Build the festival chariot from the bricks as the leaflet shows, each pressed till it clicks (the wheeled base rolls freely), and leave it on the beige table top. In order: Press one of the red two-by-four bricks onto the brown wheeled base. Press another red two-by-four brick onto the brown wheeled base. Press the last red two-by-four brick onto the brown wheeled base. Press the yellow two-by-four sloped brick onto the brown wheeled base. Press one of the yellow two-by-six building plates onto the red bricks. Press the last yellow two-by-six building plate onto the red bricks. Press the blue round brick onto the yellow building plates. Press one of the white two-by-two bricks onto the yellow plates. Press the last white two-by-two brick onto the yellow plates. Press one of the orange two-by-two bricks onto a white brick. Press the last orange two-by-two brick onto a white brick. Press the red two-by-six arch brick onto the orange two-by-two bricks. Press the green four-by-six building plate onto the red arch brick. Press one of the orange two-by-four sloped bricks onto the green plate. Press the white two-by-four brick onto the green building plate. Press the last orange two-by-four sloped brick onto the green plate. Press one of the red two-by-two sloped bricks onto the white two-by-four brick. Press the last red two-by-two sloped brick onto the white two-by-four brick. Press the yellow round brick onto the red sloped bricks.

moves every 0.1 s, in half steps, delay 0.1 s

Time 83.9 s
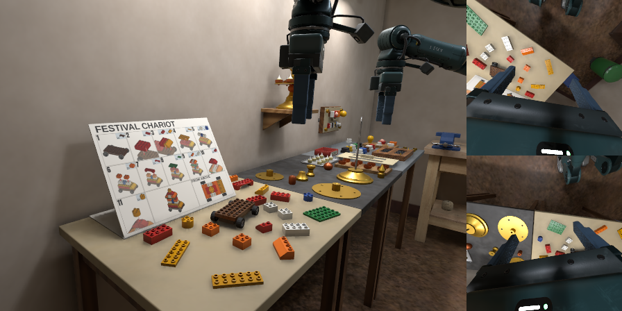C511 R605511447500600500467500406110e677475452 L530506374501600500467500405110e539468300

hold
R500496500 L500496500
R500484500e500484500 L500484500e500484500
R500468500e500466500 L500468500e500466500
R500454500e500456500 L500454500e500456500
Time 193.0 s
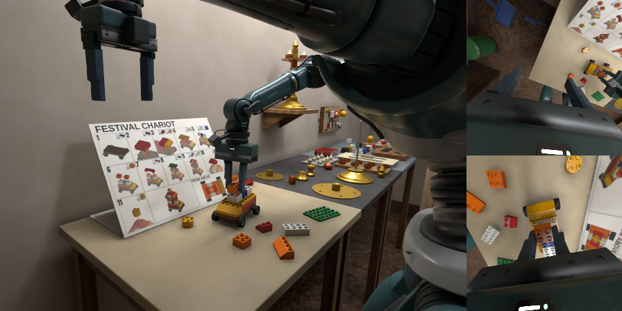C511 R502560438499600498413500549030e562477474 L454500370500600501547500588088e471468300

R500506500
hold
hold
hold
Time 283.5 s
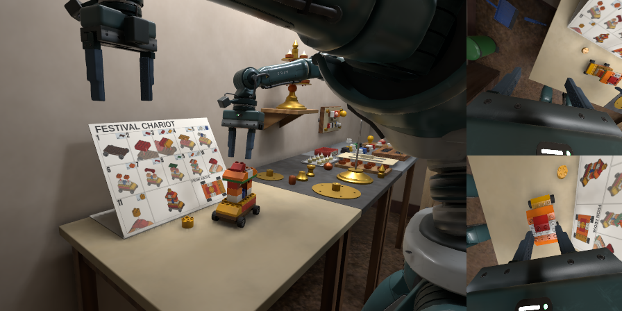C511 R504538445493599485412501548043e575471484 L454500370500600501547499588088e471467300

R523534610e549518525
R523544610e544522520
R523544608502500500500e534520515
R524544604
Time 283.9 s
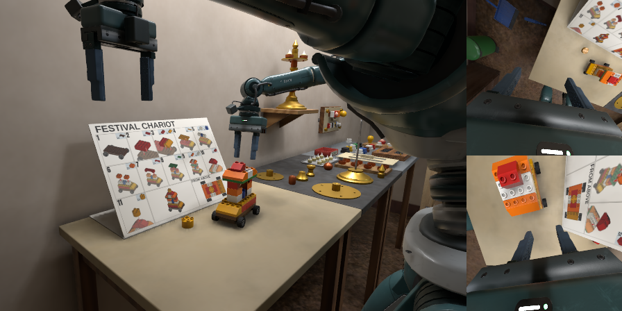C511 R510545471493598484412501548046e586474489 L454500370500600501547500588088e471467300

R519538594
R516530573
R511522550
R505512525
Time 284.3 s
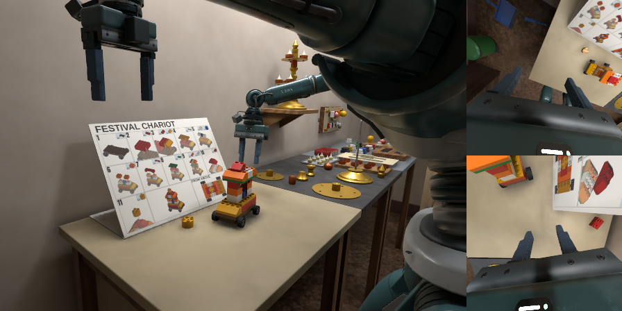C511 R514552489493599484412501548046e590479491 L454500370500600501547500588088e471467300

R501502508
hold
hold
hold
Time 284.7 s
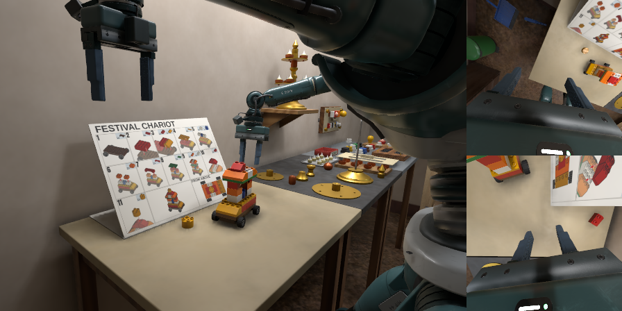C511 R515553491493599485412501548046e591480491 L454500370500600501547500588088e471467300

B509500500
B525500499
B539501498
B543501498
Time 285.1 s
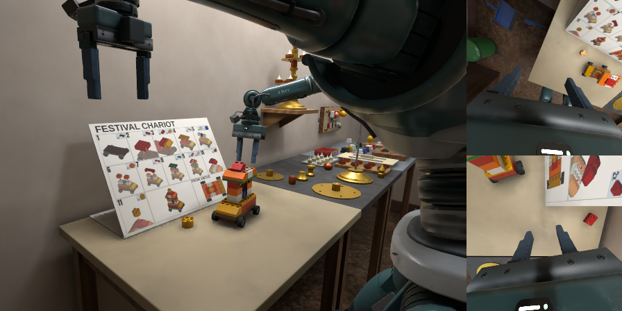C511 R510553495492599485412500548046e587480494 L449499374500600501548499588088e468467302

B537501498
B522500499
hold
hold
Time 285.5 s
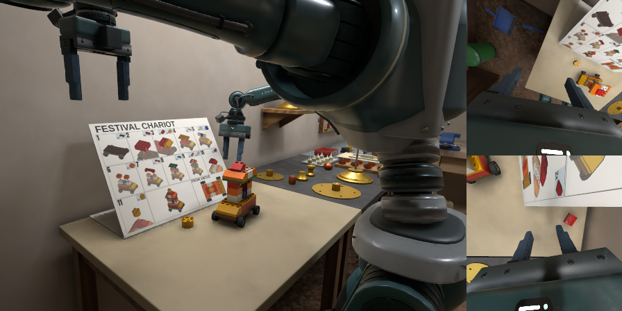C511 R499554505493599485413501549046e576480504 L437500384500600500548500588088e455467313

R502498498
hold
hold
hold
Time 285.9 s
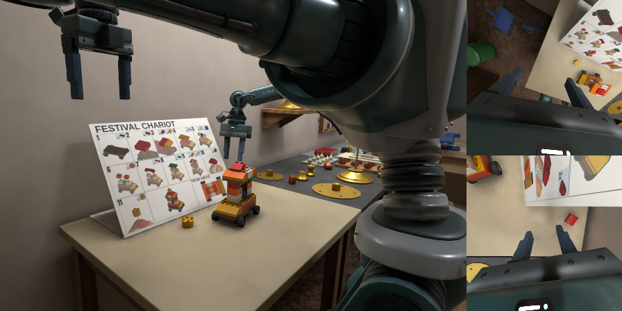C511 R500553504493599485413501549046e576480503 L439500383500600500548500588088e456467312

hold
R487502506491522507500
R474506514482546514500
R467512518475566523500
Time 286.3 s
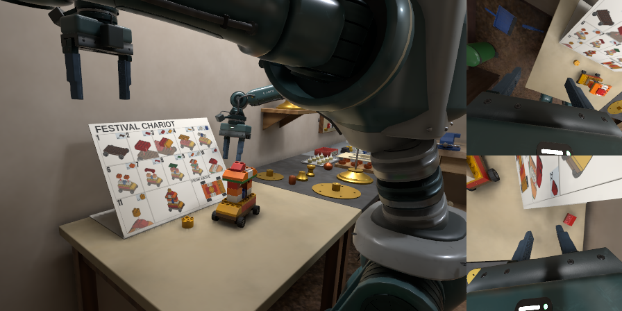C511 R498553505487597482419500558046e577481504 L439500383500600501548500588088e456467313

R463516519473578531500
R456526528480568529500
R448536537487550522500
R455552532494528511500
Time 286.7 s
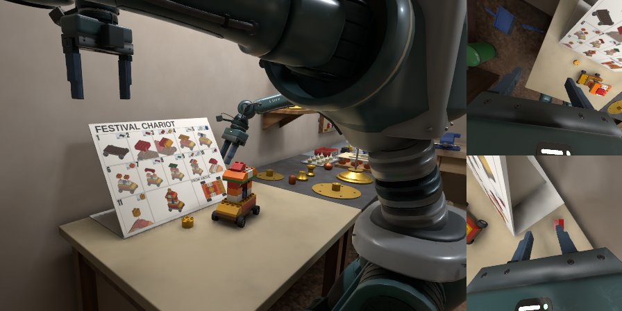C511 R490558511458589480456500590046e583487505 L439500383500600501548500588088e456467313

R469560522
R484546510
R495524503
R500508500
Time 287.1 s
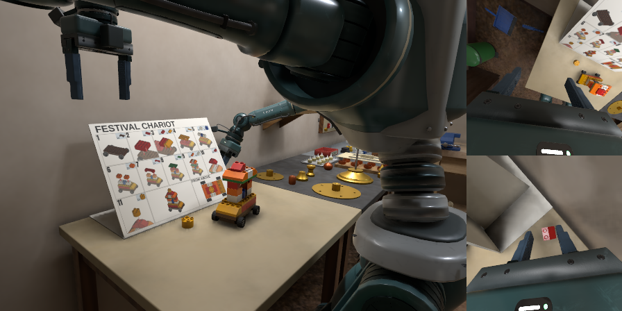C511 R484568515454587482464501593046e576496501 L438500384500600500548500588088e456467313

R500502500
hold
hold
R495522503500504500500
R493544507500506500500
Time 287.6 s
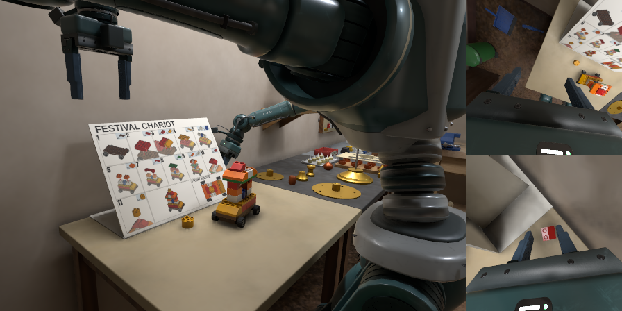C511 R484569515454587482464500593046e576496501 L439500383500600501548500588088e456467313

R493554505
R497548504
R500528500
hold
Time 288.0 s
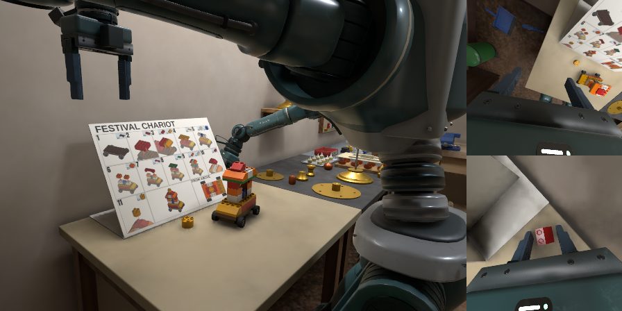C511 R483580516454587483466501594046e572502498 L438500383500600500548500588088e456467313

hold
R500500500502502500460
R500500502502502500460
R500500502500500500460
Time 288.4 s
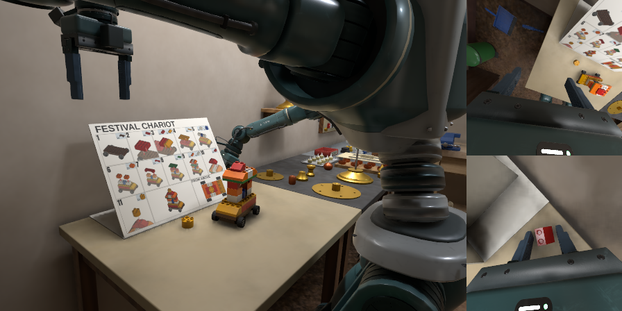C511 R483580516453587484467500594041e572503497 L439500383500600501548500588088e456467313

R500500500498500500463
hold
R500500500500500500500
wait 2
R500476500
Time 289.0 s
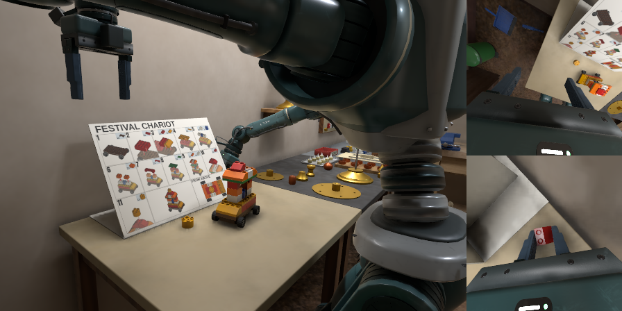C511 R483580516454587483467501594030e571503497 L439500383500600501548500588088e456467313

R500446500500502500500
R507414495500516500500e536434533
R516400488500530500500e549412537
R531418478500540500500e556408530
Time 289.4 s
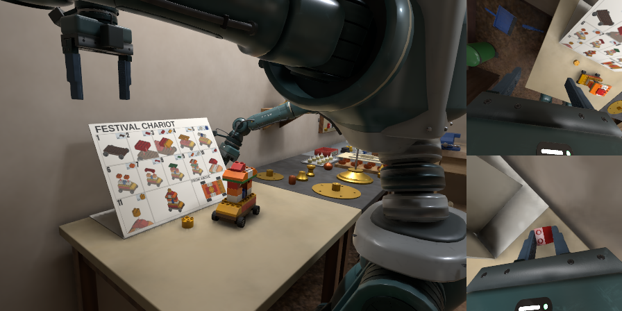C511 R483570516453587486472500596030e576495501 L438500384500600500548500588088e456467313

R545450466498546500500
R552468459496550499500
R555490455496550499500e547478509 Le500500502
R555514453498550500500e546522506 Le500500500
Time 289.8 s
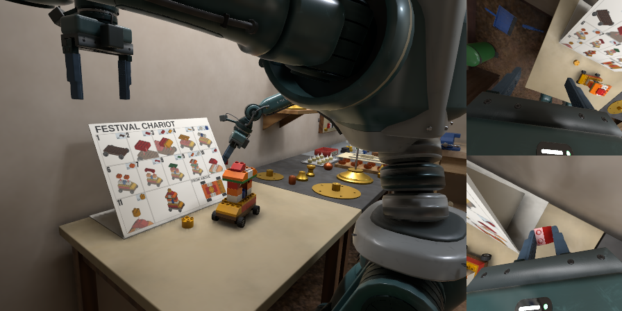C511 R492556510450587503504499600030e587478506 L439500384500600500548500588088e456467313

R557530456498552500500e542552502
R559544458498558500500e533564499
R563568456500562500500e513574492
R554580463500550500500e499564490
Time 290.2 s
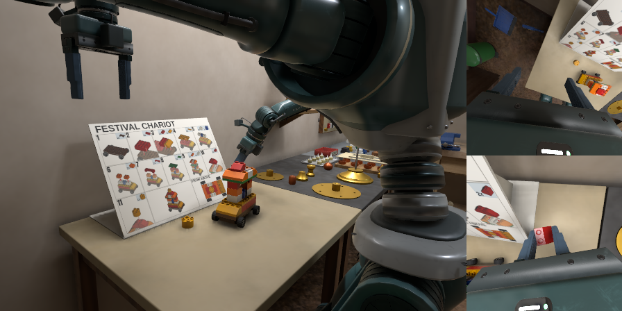C511 R502560501454587518537500593030e596486507 L439499384500600501548500588088e456467312

R532576474500526500500
R516560488500510500500
R505534497
R500516500
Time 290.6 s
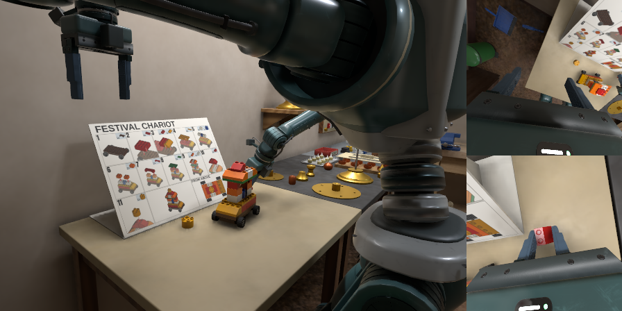C511 R512577494461587531562500578030e595498505 L439500383500600501548500588088e456467313

R500508498
R500504500
hold
hold
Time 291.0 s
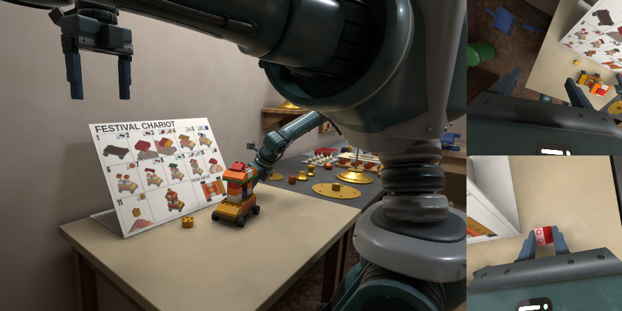C511 R512580494461587531563500578030e595499504 L439500383500600501548500588088e456467313

R500500500500500500513
R500498500
R500492500
R500470500500498500500
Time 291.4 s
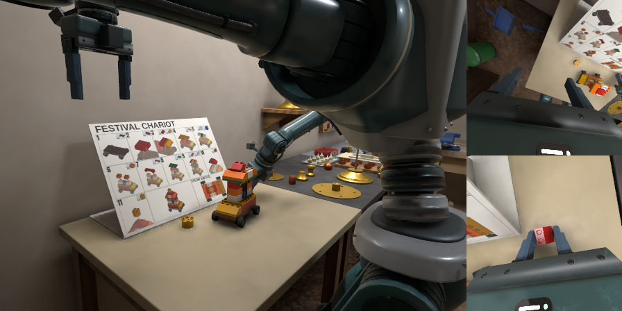C511 R512580494461587531563500578040e595499504 L439500383500600500548500588088e456467313

R500450500498490498500
R498454498493464489500e510450512
R499470492491436480500e500434512
R501480494491422477500
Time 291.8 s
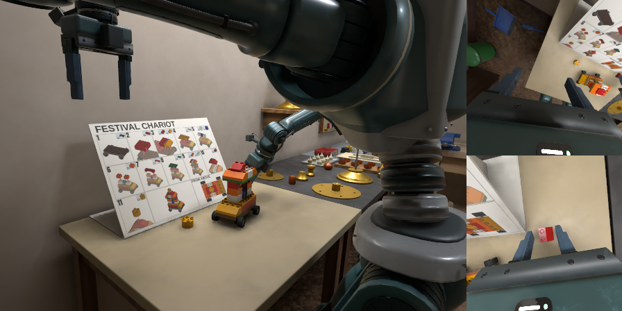C511 R512572494461589525553500585043e597493506 L439500383500600501548500588088e456467313

R503484494493420475503
R503484494498418473500
R505484497502412472500
R506484499506408471500
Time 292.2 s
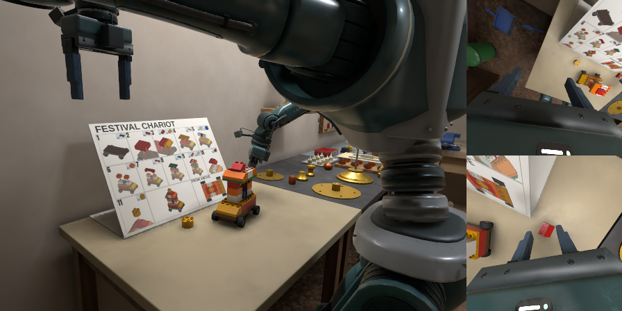C511 R513569493470595502505499600046e594483507 L439500383500600500548500588088e456467313

R506482501512406471500
R503488505516412476500
R501506506514434484500
R499520506510460489500
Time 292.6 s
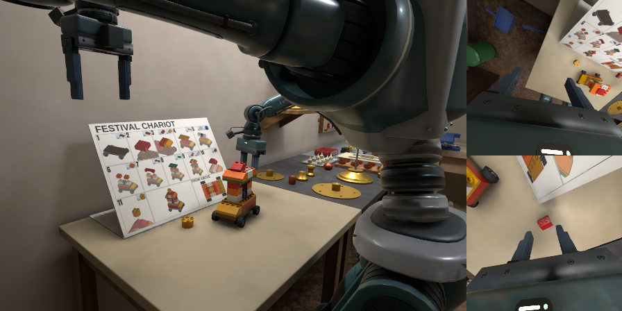C511 R514564493495600496435500576046e584479506 L439500383500600500548500588088e456467313

R499520504505480495500
R500514502
hold
R500502500
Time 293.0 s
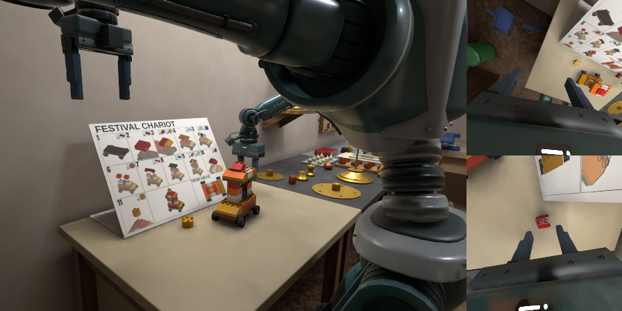C511 R514568494501600500422500562046e580481505 L438500383500600500548500588088e456467313

hold
hold
R500522498500502500500
R501544496e487518494
R501554496e485522494 Le500500500
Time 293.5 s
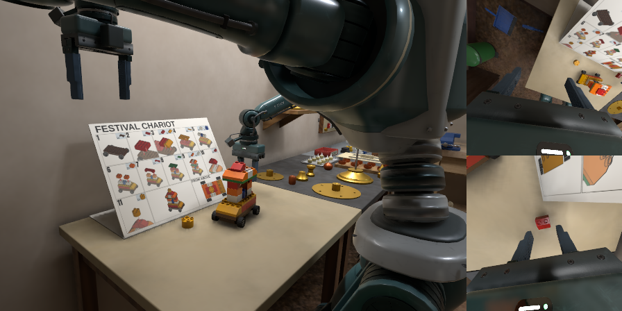C511 R514570493501600500422500563046e579482504 L439500383500600501548500588088e456467313

R500550498e489522494
R502532498
hold
hold
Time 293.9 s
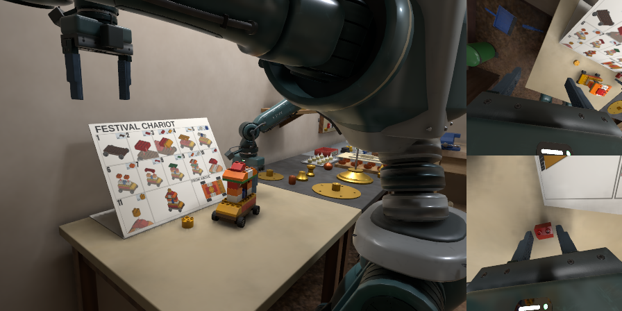C511 R514580493501600500422500563046e577486503 L438500384500600500548500588088e456467312

R500500500500500500460
R500500502500500500460
R500500500500500500460
R500500500500500500466
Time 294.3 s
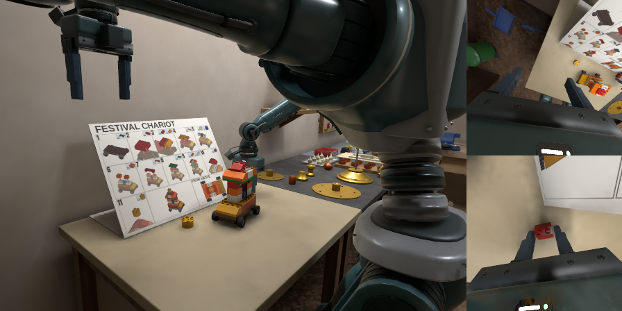C511 R514580493501600500422500563034e577486503 L439500383500600501548500588088e456467312

hold
hold
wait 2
R500474500
R499446494
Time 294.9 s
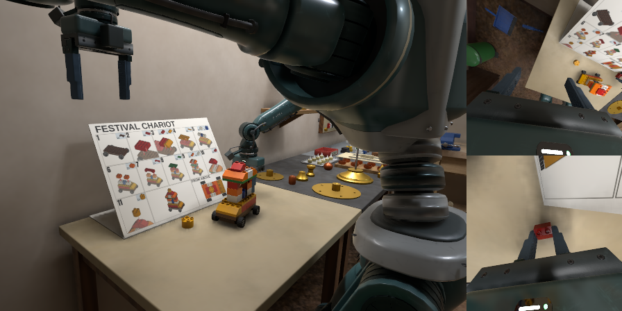C511 R514580493501600500422500563030e577486503 L439500383500600500548500588088e456467312

R496418473500498500500
R493406449500496500500
R490404428500492500500
R490410414498488500500e477452491
